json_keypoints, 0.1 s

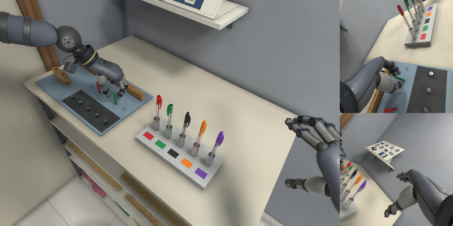R 536 -258 240, 55 48 -68, 51 46 73, 96, tips 15 -12 123, 21 106 124, 4 106 125, -13 107 122, -28 104 102. L 544 278 61, 0 0 -100, -71 71 0, 17, tips 15 -31 125, 23 -63 125, 6 -63 125, -10 -40 66, -21 -39 59. Base. Camera 214 -182 553, 58 38 -72, 61 -79 8
{"right": {"points": [470.6, -315.7, 322.0, 506.8, -284.2, 197.7, 565.9, -231.4, 282.3], "thumb": [15.0, -12.1, 123.1], "index": [21.1, 105.7, 124.2], "middle": [4.0, 106.4, 125.3], "ring": [-12.5, 106.7, 121.6], "little": [-28.2, 104.4, 102.2]}, "left": {"points": [544.6, 277.7, 180.9, 531.1, 290.9, 60.9, 557.5, 264.4, 60.8], "thumb": [15.1, -30.8, 124.5], "index": [23.5, -63.1, 125.0], "middle": [6.1, -63.4, 125.0], "ring": [-9.8, -40.1, 66.5], "little": [-21.0, -39.2, 59.3]}, "base": [0.0, 0.0, 0.000]}

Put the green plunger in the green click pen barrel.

{"right": {"points": [470.7, -315.7, 322.0, 506.9, -284.2, 197.6, 566.0, -231.5, 282.3], "thumb": [14.9, -12.0, 123.1], "index": [21.1, 105.6, 124.3], "middle": [3.9, 106.3, 125.3], "ring": [-12.6, 106.7, 121.6], "little": [-28.2, 104.3, 102.2]}, "left": {"points": [544.6, 277.9, 181.0, 534.5, 287.8, 61.0, 554.4, 267.8, 61.0], "thumb": [15.1, -35.7, 124.5], "index": [23.5, -59.7, 125.0], "middle": [6.1, -58.6, 125.1], "ring": [-9.9, -40.2, 66.7], "little": [-21.6, -39.2, 58.9]}, "base": [0.1, 0.0, 0.000]}
